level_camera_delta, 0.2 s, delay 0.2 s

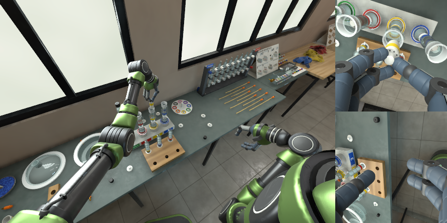R 358 584 350, -24 91 34, 52 41 -75, 41, tips 0 -29 145, 12 28 147, -12 28 147. L -99 569 621, -7 100 -4, 75 8 66, 0, tips 0 10 145, 12 -12 148, -12 -2 144. Base. Camera 1691, 0 74 67, 100 0 0

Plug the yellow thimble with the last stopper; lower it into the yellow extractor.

R500500500500500500501t500499500i500500500m500500500 L497510501502500505500t500493497i500514494m500500500 B500500500
